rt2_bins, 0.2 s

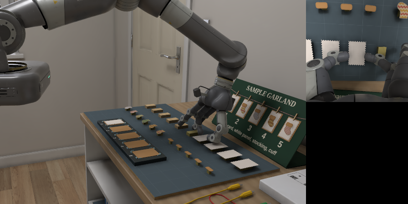R 668 16 27, -30 -7 -95, -26 96 2, 36, tips 0 -31 158, 30 116 164, 0 28 160, -30 111 167. Base. Camera 334 -977 427, 15 95 -26, 99 -15 2

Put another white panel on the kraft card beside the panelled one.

0 125 129 137 128 128 128 198 128 128 128 128 127 129 128 129 128 128 129 128 128 128 128
